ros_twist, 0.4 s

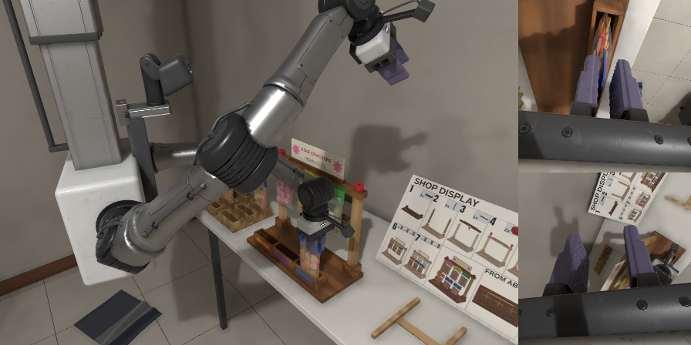R 611 -330 659, 71 0 -71, -49 -72 -49, 38. L 517 -193 158, 2 1 -100, -95 -30 -3, 15. Camera 120 -941 801, 27 86 -44, 94 -32 -4

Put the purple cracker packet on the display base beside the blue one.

right_twist: {linear: {x: 0.000, y: 0.000, z: 0.000}, angular: {x: 0.00, y: 0.00, z: 0.00}}
right_gripper: {position: 0.038}
left_twist: {linear: {x: 0.000, y: 0.000, z: 0.037}, angular: {x: 0.00, y: 0.00, z: 0.00}}
left_gripper: {position: 0.016}
